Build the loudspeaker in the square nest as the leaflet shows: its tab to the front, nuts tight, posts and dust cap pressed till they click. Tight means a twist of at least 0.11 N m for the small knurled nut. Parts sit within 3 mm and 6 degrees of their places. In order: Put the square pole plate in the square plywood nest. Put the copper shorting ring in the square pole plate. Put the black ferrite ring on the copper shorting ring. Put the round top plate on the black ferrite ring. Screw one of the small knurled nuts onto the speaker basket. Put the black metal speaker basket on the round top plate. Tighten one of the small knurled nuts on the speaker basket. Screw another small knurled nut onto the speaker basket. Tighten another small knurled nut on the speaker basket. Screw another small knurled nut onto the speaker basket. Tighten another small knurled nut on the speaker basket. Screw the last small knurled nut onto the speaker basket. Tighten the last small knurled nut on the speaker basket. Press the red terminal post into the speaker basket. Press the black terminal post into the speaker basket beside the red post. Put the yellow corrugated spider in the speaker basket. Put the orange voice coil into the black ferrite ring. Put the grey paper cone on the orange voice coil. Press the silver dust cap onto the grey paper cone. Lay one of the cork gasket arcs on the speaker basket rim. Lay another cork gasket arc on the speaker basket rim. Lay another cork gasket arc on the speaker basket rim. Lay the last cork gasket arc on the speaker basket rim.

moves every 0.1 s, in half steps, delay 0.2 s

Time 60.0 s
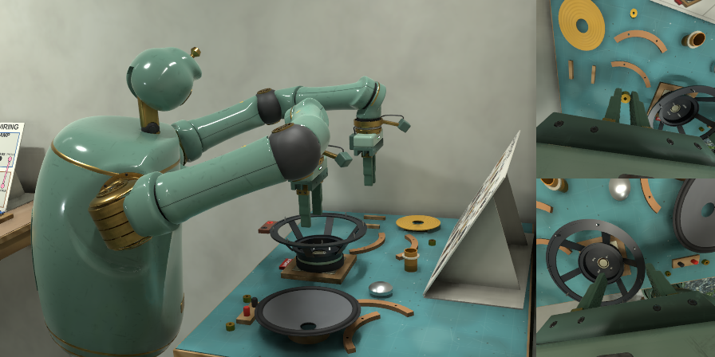C516 R517619582501600500463501407068e506563510 L557617639501600500462500408016e496571680

hold
hold
hold
B499503493
B498508480
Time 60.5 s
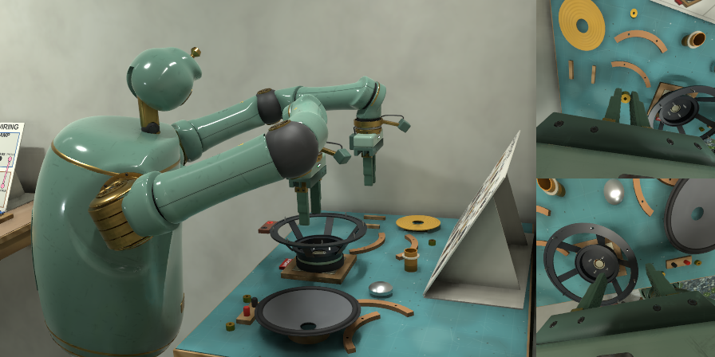C516 R516618580501600500463500407068e506562509 L557617639501600500462500408016e496571680

B496513465
B495518452
B494522441
B493525432
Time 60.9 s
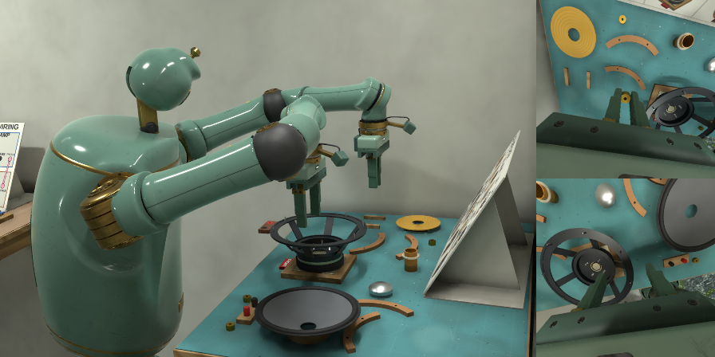C516 R514618575501600499454500411068e497562505 L560617629501600500454500411016e504571676

B493528426
B493529424
B492529426
B493527430
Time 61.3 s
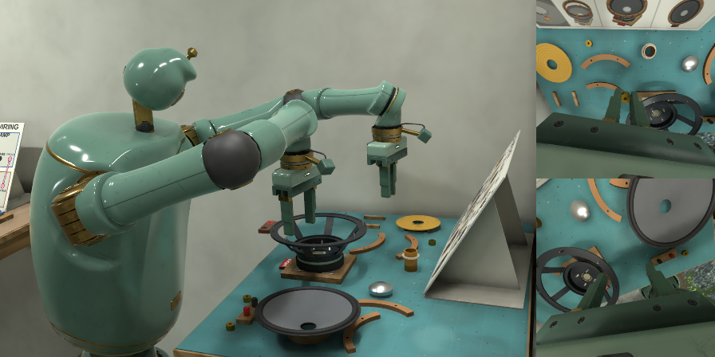C516 R508618563500600499437500422068e477562498 L564616607501600500436500423016e519571664

B494524436
B494520446
B495516458
B497511472
